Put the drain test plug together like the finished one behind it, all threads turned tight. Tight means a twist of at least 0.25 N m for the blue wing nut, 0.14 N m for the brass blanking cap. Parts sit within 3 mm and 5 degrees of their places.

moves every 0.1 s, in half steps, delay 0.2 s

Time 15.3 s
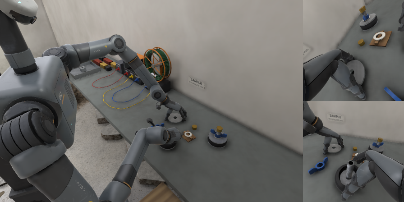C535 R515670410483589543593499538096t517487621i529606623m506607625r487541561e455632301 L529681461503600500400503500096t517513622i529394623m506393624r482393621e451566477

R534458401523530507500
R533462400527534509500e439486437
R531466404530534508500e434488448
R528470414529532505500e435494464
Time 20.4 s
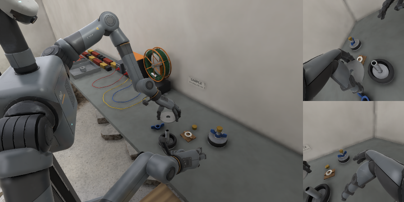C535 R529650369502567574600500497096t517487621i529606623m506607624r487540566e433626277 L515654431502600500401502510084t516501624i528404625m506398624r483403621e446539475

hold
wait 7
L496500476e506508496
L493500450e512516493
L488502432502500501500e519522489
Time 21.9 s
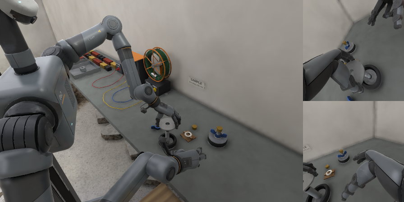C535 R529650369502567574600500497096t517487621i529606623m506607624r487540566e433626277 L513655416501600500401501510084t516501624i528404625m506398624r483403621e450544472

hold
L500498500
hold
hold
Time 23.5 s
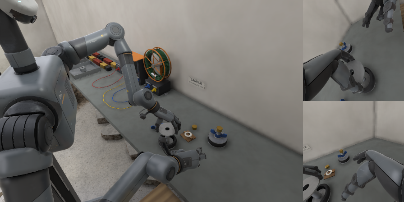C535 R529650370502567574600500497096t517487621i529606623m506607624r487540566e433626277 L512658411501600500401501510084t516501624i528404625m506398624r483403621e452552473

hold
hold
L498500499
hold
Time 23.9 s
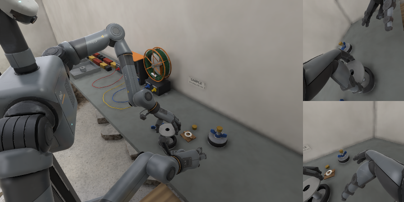C535 R529650369502567574600500497096t517487621i529606623m506607624r487540566e433626277 L512659411501600500401501510084t516501624i528404625m506398624r483403621e452553474

hold
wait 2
L498522499
L498546499
L500560500
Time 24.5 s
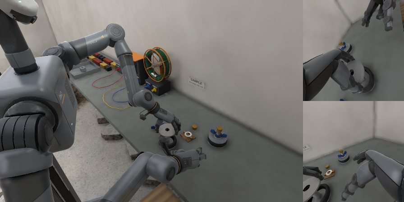C535 R529650369502567574600500497096t517487621i529606623m506607624r487540566e433626277 L512659411502600500401502510084t516501624i528404625m506398624r483403621e452553474

L500558500e511544492
L500546500
L498530499
L498514499
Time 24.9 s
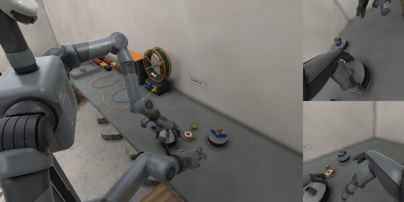C535 R529650370502567574600500497096t517487621i529606623m506607624r487540566e433626277 L512672411501600501401501510084t516501624i528404625m506398624r483403621e454563473

hold
Lt502476500i500511501r500505501
hold
L499502502
Li500511502m499508501r500504500
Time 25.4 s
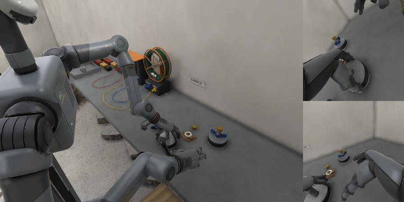C535 R529650369502567574600500497096t517487621i529606623m506607624r487540566e433626277 L512674411502600500401502510084t516501624i528404625m506398624r483403621e454566472

hold
R494508508502500501500 Lt500489501i500506501m500504500r500502500
R481520522504502500500 Lt500501500i500501500m500501500r500501500
R466536539507502499500 L502500501t500501500i500499500m500499500r500499500
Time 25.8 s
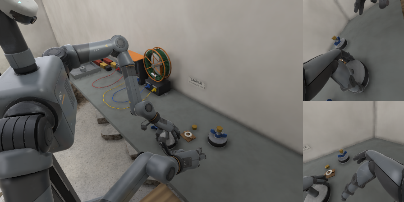C535 R529650369502567574600500497096t517487621i529606623m506607624r487540566e433626277 L512674411502600500401502510084t517501624i528403625m506398625r483403621e454566472

R451552556511504501500 L504498500t500501500m500498500r500498500
R443562563513504502500 L507484503t500501500i500498500m500498500r500498500
R440562564513504500500 L506462512t500501500i500497500m500497500r500497500
R449552555512504499500 L506444534t500508499i501494499m500497500r500495500
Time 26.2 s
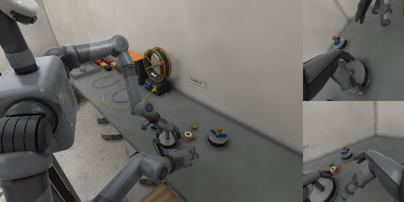C535 R523657377503563578600500495096t517487621i529606623m506607624r487540566e425633285 L512674411501600500401501510088t517504623i528401625m506397624r483402621e454566472

R462538542507504499500 L509436564497498501500t500509498i501495498r500494500e456450545
R476522526505502498500 L524452578483488503500t500506499r500495500e444476555
R489510513503500499500 L547488569460472505500r500497500
L562518556445460504500
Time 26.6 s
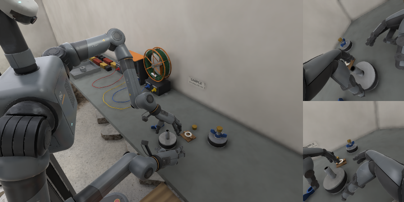C535 R512668389506556582600500492096t517487621i529606623m506607624r487540566e412638299 L514664419501600500400501509096t517511622i529396624m506393624r482396621e449558478

L568532544437456501500r500499500
L564536538436456498500
L559538535438458495500
L549532532448462493500
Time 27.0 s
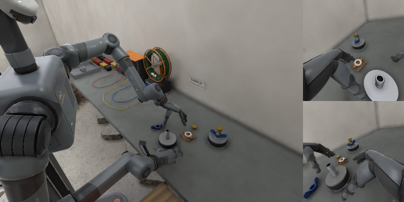C535 R511670391506555583600500492096t517487621i529606623m506607624r487540566e410638300 L526664430503593464401497484096t517513622i529398625m506393624r482393621e440569487

L534526525461470492500
L523516513477482493500
L510508503490492497500
hold
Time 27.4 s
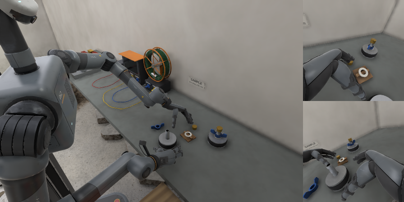C535 R511670391506555583600500492096t517487621i529606623m506607624r487540566e411638300 L537670436520573435409490461096t517513622i529398625m506393624r482393621e431593487

L499500497
hold
hold
hold
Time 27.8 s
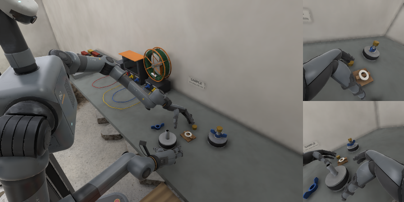C535 R511670391506555583600500492096t517487621i529606623m506607624r487540566e411638300 L539671437523570432410489458096t517513622i529398625m506393624r482393621e430597486

R499498497
L501500498
hold
hold
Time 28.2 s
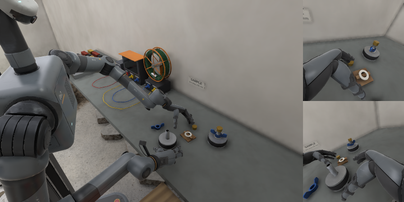C535 R511669391506555583600500492096t517487621i529606623m506607624r487540566e410638300 L539671437523570432410489458096t517513622i529398625m506393624r482393621e430597486

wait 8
Lm500502500
Lm500520499r501511501
Lm500544486r504542495
Lm500554464r505563468
Lm500540458r503550449
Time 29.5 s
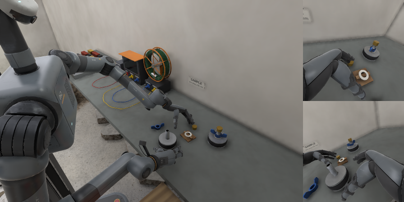C535 R511670391506555583600500492096t517487621i529606623m506607624r487540566e410638300 L539671437523570432410489458096t517513622i529398625m506399625r482396622e430597486

Lm500517470r501522455
hold
Lm500501494r500500492
Lm500501495
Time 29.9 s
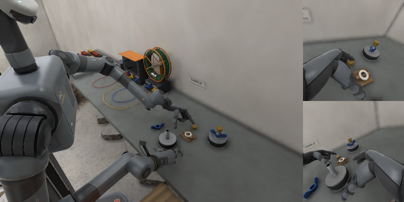C535 R511670391506555583600500492096t517487621i529606623m506607624r487540566e410638300 L539671437523570432410489458069t517513622i529398625m506455582r487460575e430597486

hold
hold
hold
hold
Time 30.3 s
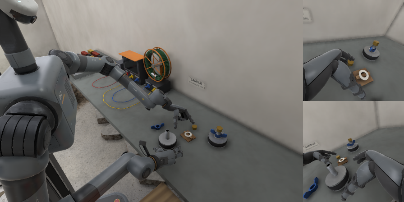C535 R511670391506555583600500492096t517487621i529606623m506607624r487540566e410638300 L539671437523570432410489458069t517513622i529398625m506457575r487460567e430597486

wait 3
L504506487t500496501i500502500
L509516471t500491502i499507500
L514524462t500490502i499509500
L514530462t500488501i499508499
L511530472t500489500i499508499
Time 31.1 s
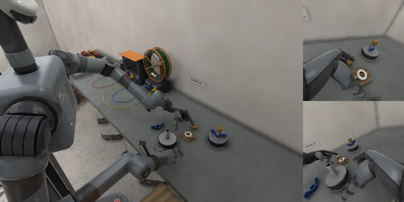C535 R511669391506555583600500492096t517487621i529606623m506607624r487540566e410638300 L539673434523570432410489458062t517509623i528403626m506457575r487460567e431599484

L506526483t500490500i499510500
L502514492t500491500i499510500
L499506497t500491500i500505500
Lt500498500i500503500
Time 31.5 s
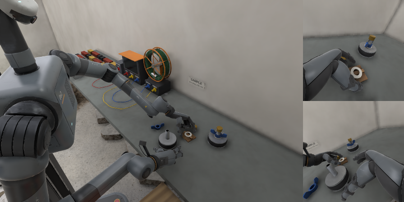C535 R511670390506555583600500492096t517487621i529606623m506607624r487540566e410638300 L542679427522570432410489458042t517495624i527415625m506457575r487460567e433605478

Lt500500499
Lt500499500
hold
Lt500498500i500504499
Lt500494499i499508499m500500498r500500498
Lt500499500i500499500m500499500r500499500
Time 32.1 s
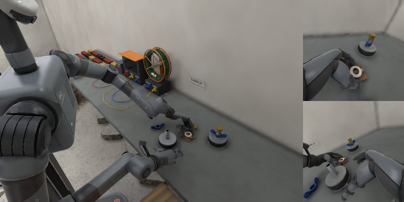C535 R511670391506555583600500492096t517487621i529606623m506607624r487540566e410638300 L542680427523570432410489458032t517488624i526421625m506457575r487460567e433606478

Lm500500501r500500501
Lt500496500i500504500r500500501
L502500501i500505500
Lt500495500i500505500
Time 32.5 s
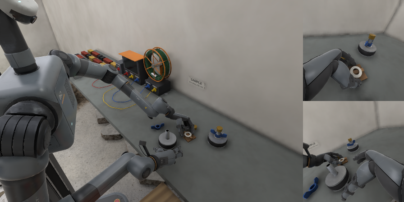C535 R511670391506555583600500492096t517487621i529606623m506607624r487540566e410638300 L542680427523570432410489458029t517486624i526423625m506456574r487459566e433606478

Lt500496500i500505500
Lt500496500
Lt500499500i500502500
Lt500497499i500503499m500500498r500500498
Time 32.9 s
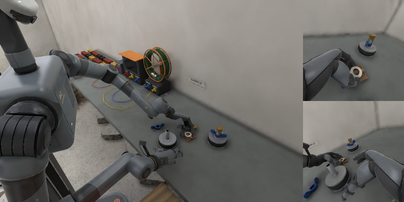C535 R511670391506555583600500492096t517487621i529606623m506607624r487540566e410638300 L542680427523570432410489458021t517481624i526429625m506457575r487460567e433606478

Lt500494499i500505499m500500497r500500497
L497488501m500500497r500500497
L497466501m500500497r500500497
L484442501
L460426501e475444552
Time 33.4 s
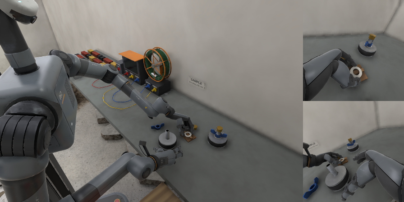C535 R511670391506555583600500492096t517487621i529606623m506607624r487540566e410638300 L542679427523570432410489458020t516480623i526429625m506457572r487460564e433605478

L434422499498502499500m500500498r500499499e456440559
L416428499
L404444500500504500500
L401464499
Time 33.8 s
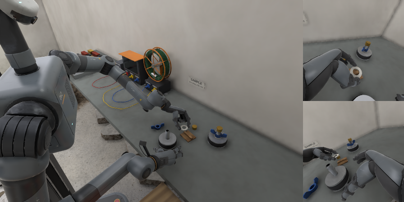C535 R511670390506555583600500492096t517487621i529606623m506607624r487540566e410639300 L534665427523570432410489458020t516480623i526429625m506456570r487459562e428595488

L412484498497504501500
L434498499
L461506499t502496500
L483504498500502500500
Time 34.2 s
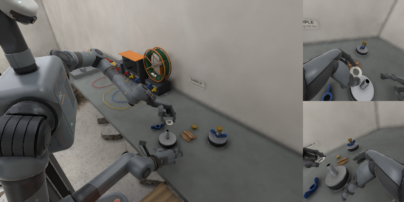C535 R511669391506555583600500493096t517487621i529606623m506607624r487540566e411638300 L514656428522570432409490460020t516480623i526429625m506456569r487459561e412588497

hold
hold
hold
hold
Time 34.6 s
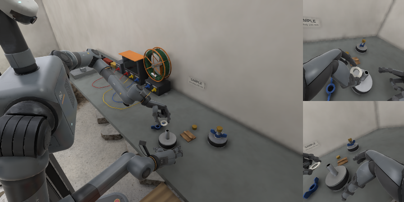C535 R511670391506555583600500492096t517487621i529606623m506607624r487540566e410638300 L509657427521570432409489461021t517480624i526429625m506456569r487459561e407589498

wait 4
L500500500
hold
hold
L509504478501500503500e525500494
L517508455e544508488
L521512448501500503500e544518483
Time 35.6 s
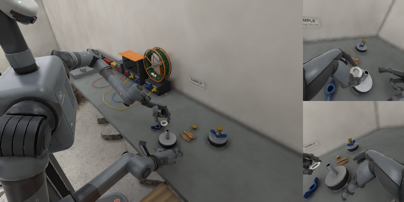C535 R511670391506555583600500492096t517487621i529606623m506607624r487540566e410638300 L509657427521570431409489461021t517480624i526429625m506456569r487459561e407589498

L517514455501500503500
L508508475501500503500
L501502494
hold
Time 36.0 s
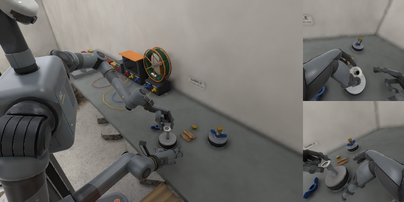C535 R511670390506555583600500492096t517487621i529606623m506607624r487540566e410638300 L513659417520570432409488461021t517480624i526429625m506456569r487459561e416592495

L500500500
hold
hold
hold
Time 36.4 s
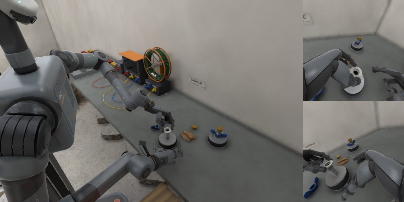C535 R511669391506555583600500492096t517487621i529606623m506607624r487540566e410638300 L513659417519571432409487461021t517480624i526429625m506456569r487459561e417592494

hold
L499500502
L499504502
L499508502
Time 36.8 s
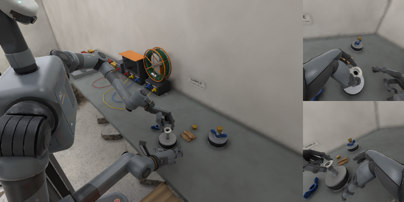C535 R511669391506555583600500492096t517487621i529606623m506607624r487540566e410638300 L513659417519571432409487461021t517480624i526429625m506456569r487459561e417592494

L500510500
L500512500
L500510500
hold
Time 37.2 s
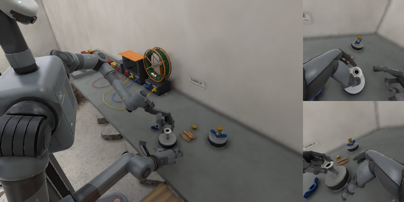C535 R511670391506555583600500492096t517487621i529606623m506607624r487540566e410638300 L513661417519571432409487461021t517480624i526430625m506456569r487459561e417593494

hold
hold
hold
hold
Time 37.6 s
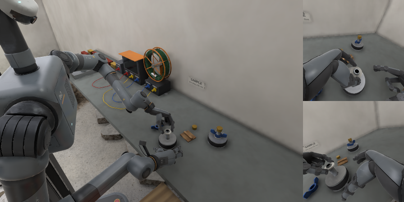C535 R511670391506555583600500492096t517487621i529606623m506607624r487540566e410638300 L513662417519571432409487461021t517480624i526430625m506456569r487459561e417594494

L500516500
L500532500
L500538500
L500534500
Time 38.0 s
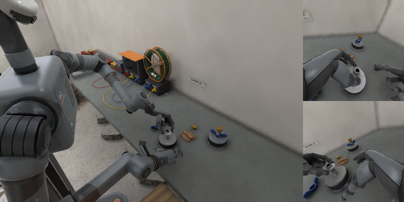C535 R511669390506555583600500492096t517487621i529606623m506607624r487540566e410638300 L513665417519571432409487461021t517480624i526430625m506456569r487459561e416595493

L501528498t500495499
L498522499
hold
L500504500
